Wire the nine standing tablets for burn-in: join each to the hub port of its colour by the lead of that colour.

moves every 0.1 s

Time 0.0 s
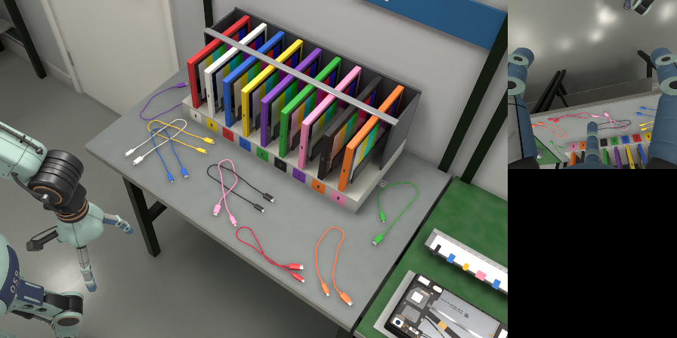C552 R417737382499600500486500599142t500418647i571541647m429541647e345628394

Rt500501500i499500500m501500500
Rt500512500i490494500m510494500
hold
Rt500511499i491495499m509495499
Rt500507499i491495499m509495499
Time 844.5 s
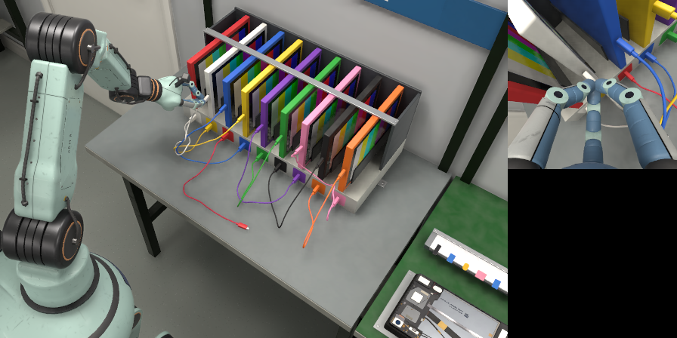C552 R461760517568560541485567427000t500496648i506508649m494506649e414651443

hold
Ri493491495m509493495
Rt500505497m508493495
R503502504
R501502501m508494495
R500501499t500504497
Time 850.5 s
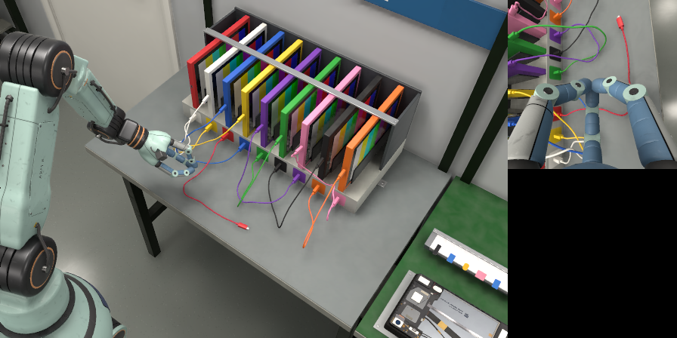C552 R461769460576565491435575487000t500492645i507503644m494503645e406650427

R522522480505517501500t500498502i503502502m497502502
R522522479505517500500
R522521479505516500500
R522521479505516500500i501501501
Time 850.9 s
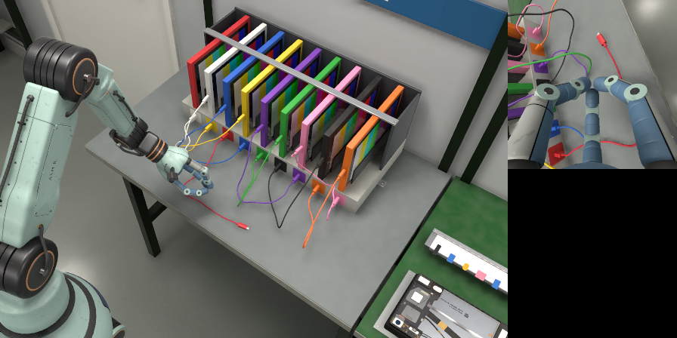C552 R470779451572566478434575509005t500489647i509505646m491505646e414657431

R522522479506517500500
R521521480506516500500
R516516484504512500500
R513512488503508499500
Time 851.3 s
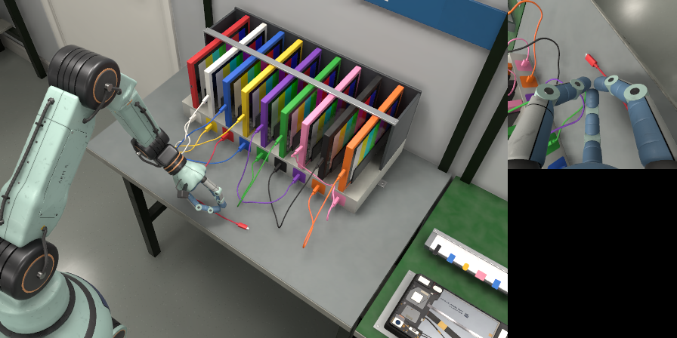C552 R478787443566568468438573528005t500489647i510505647m491505647e423663433

R515515490502505499500
R518519490
R516517492
R511511494
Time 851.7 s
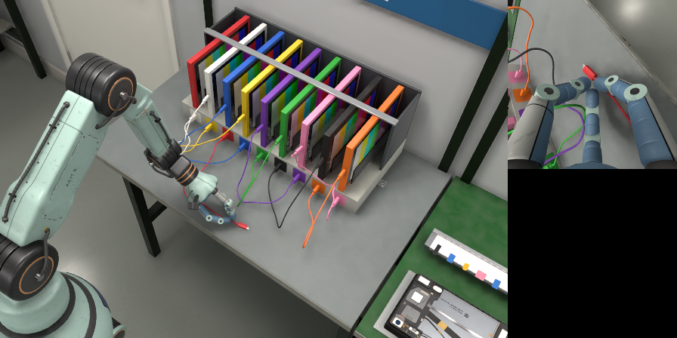C552 R485794439565568467439573531005t500489647i510505647m491505647e429669434

R505505497
R501502499
hold
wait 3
R501500500500499500500
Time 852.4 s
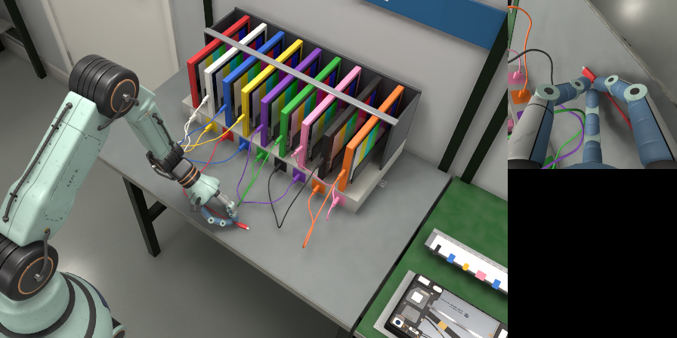C552 R485795438565568467439573531005t500489647i510505647m491505647e430670434

R503502499
R504503498500498500500
R505503498
R504503499500498500500
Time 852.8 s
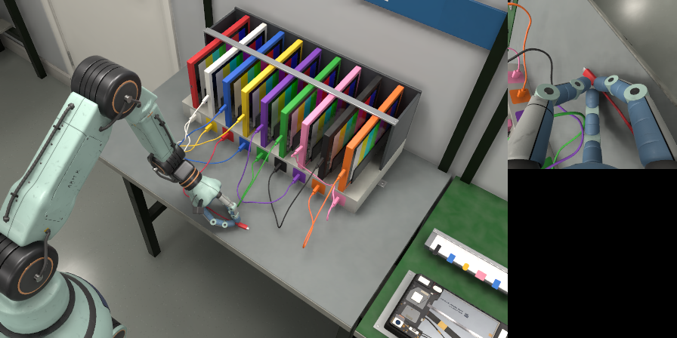C552 R487796438566568468439573529005t500489647i510505647m491505647e431671434

R503503499
R502503499500500500500
R501503500
R500503500
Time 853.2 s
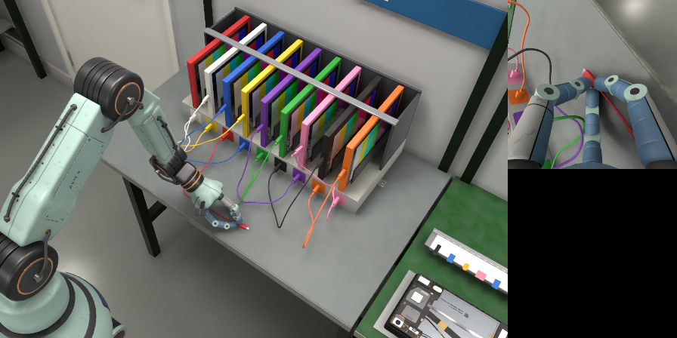C552 R488797438566568469438573529005t500489647i510505647m491505647e432672434

R500503500
R500503500
R500503500
R500502500
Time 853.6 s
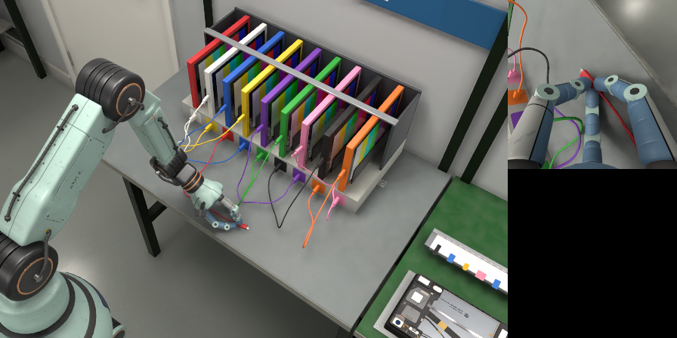C552 R488798438566568469438573529005t500489647i509505646m491505646e433673435

R500503500
R500503500
R500500500i500503501m499502501
Rm499503501
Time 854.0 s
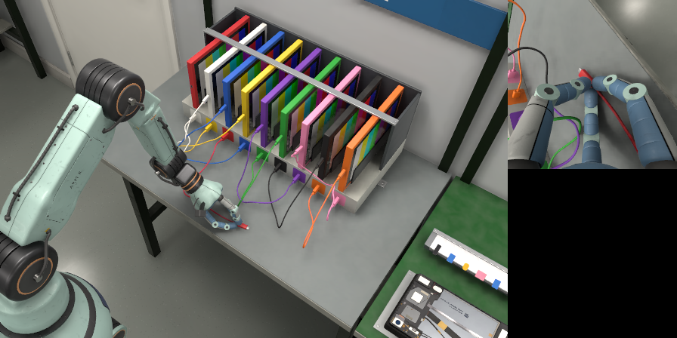C552 R488798438566568469438573529004t500489647i509503646m491503646e433673435

Ri500504501m499504501
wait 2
Ri501504501
Rt500506500i496500501m504500501
Ri496499500m504499500
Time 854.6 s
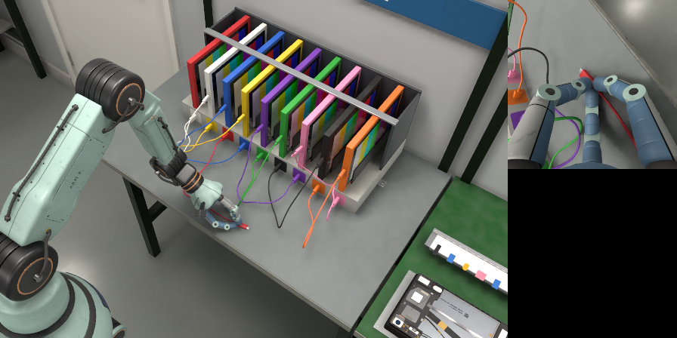C552 R488798438566568469439573529002t500492647i508504647m492504647e433673435

Rt500506499i495498500m505498500
Rt500507499i494497499m506497499
Rt500507499m506497499
R501502500i493497499m507497499
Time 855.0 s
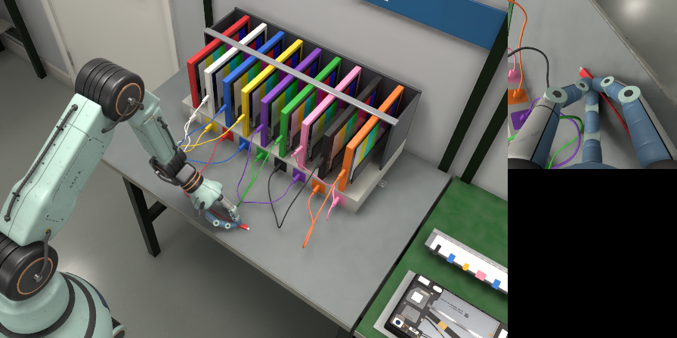C552 R488798438566568469439573529000t500493649i507503648m493503648e432673435

Rt500507497i493497497m507497497
R501503499t500512494i488494494m511494494
Rt500516492i484492490m516492490
Rt500515492i485493491m514493491
Rt500513493i488495493m512495493
Rt500512494
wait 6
R501500500
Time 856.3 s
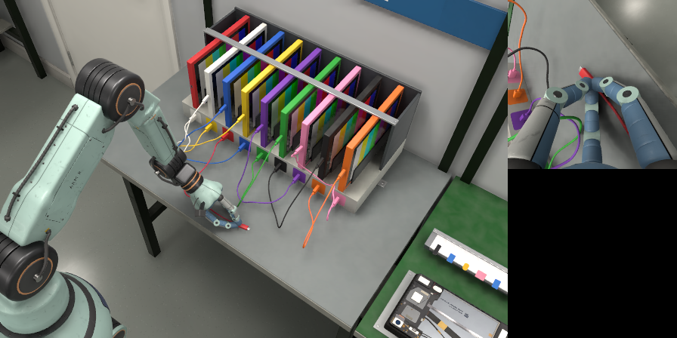C552 R488798438567568469439574529000t500493649i506502648m494503648e433673435

R501497500
R501492500t500512494
R500488499t500512494i488493493m512493493
R499484499t500513493i486492492m513492492
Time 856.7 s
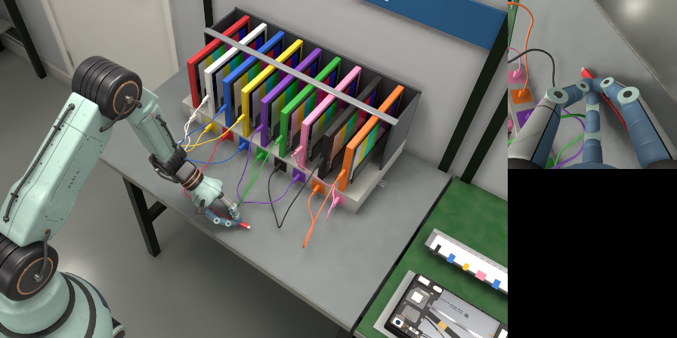C552 R488794438566568469438573529000t500494649i506504649m494504648e432670433

R500482500t500514493i485491491m514491491
R500488500t500515492i484491490m516490490
hold
hold
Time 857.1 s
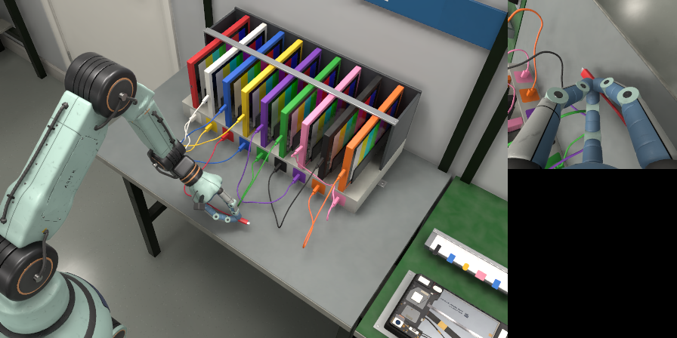C552 R488790438566568469438573529000t500494649i506504649m494504648e430666431

Ri484490490
hold
hold
hold
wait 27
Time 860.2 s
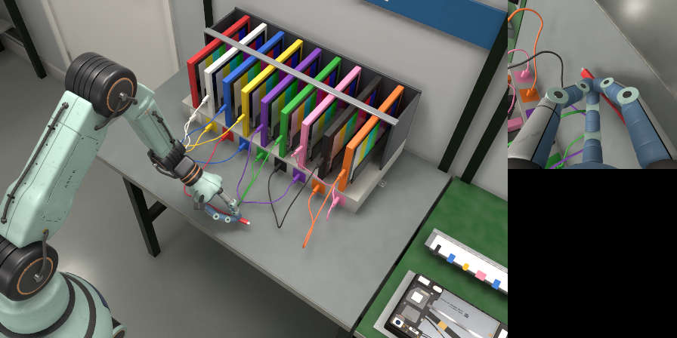C552 R488790438566568469438573529000t500494649i506504649m494504649e430666431

hold
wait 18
R496497501497500499500
R491493501494500498500
R485489502490500497500
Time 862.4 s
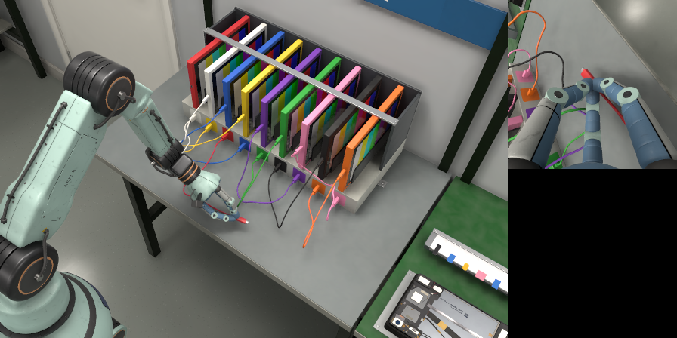C552 R486789438567566466439575526000t500494649i506504649m494504649e429666432

R481486503486500495500
R478484505484500495500
R477483507484501496500
R477482509484501496500
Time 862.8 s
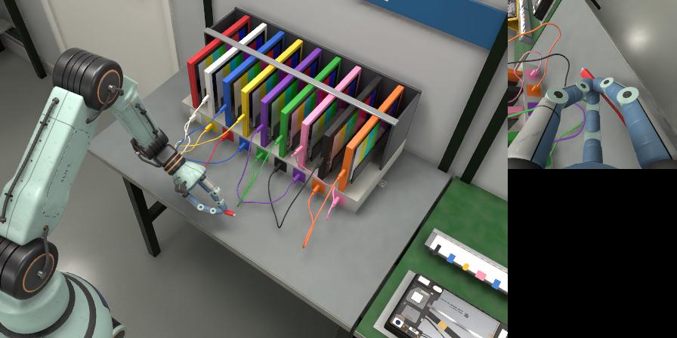C552 R477781439571552453445583508000t500494649i506504649m494504649e422668438

R479482510484502497500
R481483513485502498500
R481482515486501499500
R480480517485500500500
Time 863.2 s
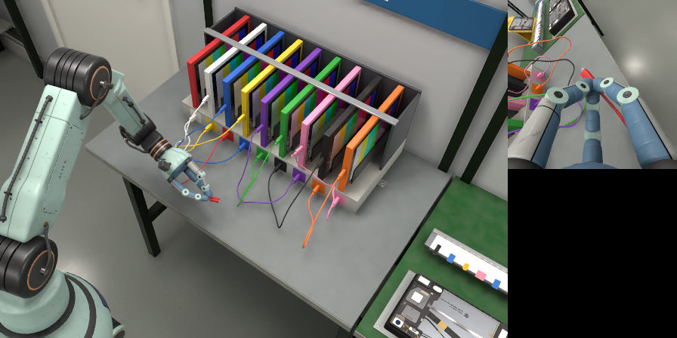C552 R469773445572538442447585490000t500494649i506504649m494504649e415672443

R479478518485499500500
R479478519485498499500
R479477519486496499500
R478478520486495499500
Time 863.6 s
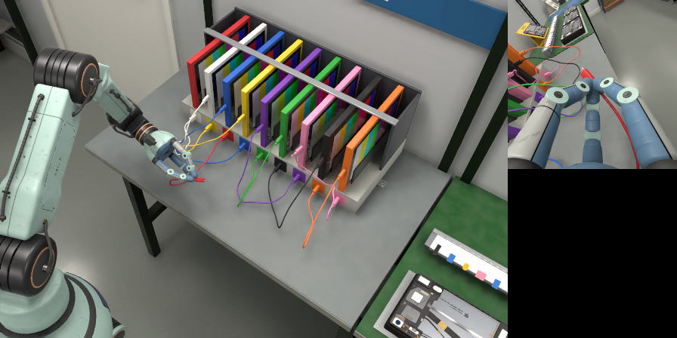C552 R459763453574524438449580470000t500494649i506504649m494504649e407674447

R477479520486494499500
R478482520486494499500
R479485519487494498500
R480489519488493499500
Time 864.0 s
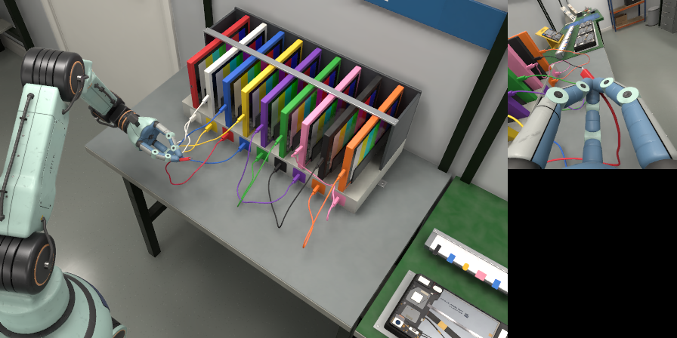C552 R450754462580510441453573450000t500494649i506504649m494504649e400676449

R481492518489493499500
R483496518489493499500
R485500517489493500500
R486502518489493500500
